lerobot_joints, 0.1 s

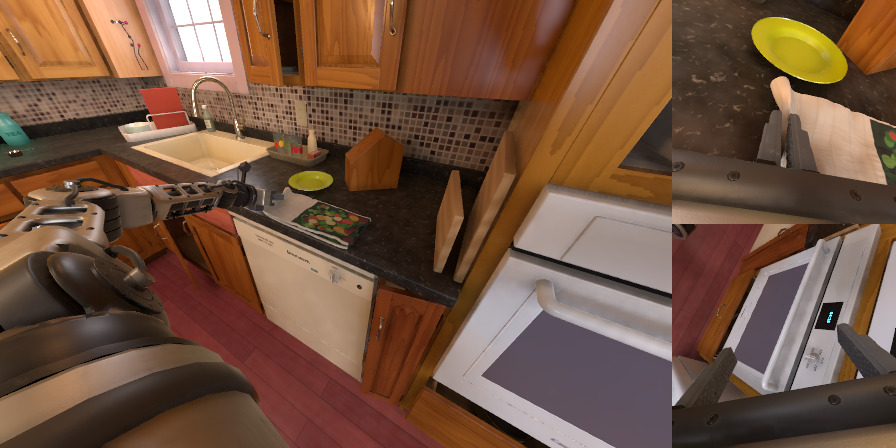R joints 154 87 -115 66 -55 114 -147, 341 -515 1230, 34 62 -71, 42 57 71, 110. L joints 16 81 -36 67 -31 13 -57, 513 641 935, 88 10 -46, 17 -98 12, 7. Torso joints 431. Head 39 36. Camera 108 55 1320, 63 51 -59, 63 -78 0
{"right_j1.pos": 154.0, "right_j2.pos": 87.3, "right_j3.pos": -114.7, "right_j4.pos": 65.7, "right_j5.pos": -55.1, "right_j6.pos": 114.2, "right_j7.pos": -146.6, "right_grip.pos": 100, "left_j1.pos": 16.0, "left_j2.pos": 81.4, "left_j3.pos": -35.7, "left_j4.pos": 67.5, "left_j5.pos": -31.1, "left_j6.pos": 12.6, "left_j7.pos": -56.8, "left_grip.pos": 6, "t1.pos": 431.2, "pan.pos": 39.1, "tilt.pos": 36.3}

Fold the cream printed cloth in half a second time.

{"right_j1.pos": 154.0, "right_j2.pos": 87.3, "right_j3.pos": -114.7, "right_j4.pos": 65.6, "right_j5.pos": -55.1, "right_j6.pos": 114.2, "right_j7.pos": -146.7, "right_grip.pos": 100, "left_j1.pos": 16.9, "left_j2.pos": 85.5, "left_j3.pos": -38.0, "left_j4.pos": 72.3, "left_j5.pos": -32.9, "left_j6.pos": 10.5, "left_j7.pos": -53.3, "left_grip.pos": 6, "t1.pos": 431.3, "pan.pos": 39.0, "tilt.pos": 36.2}
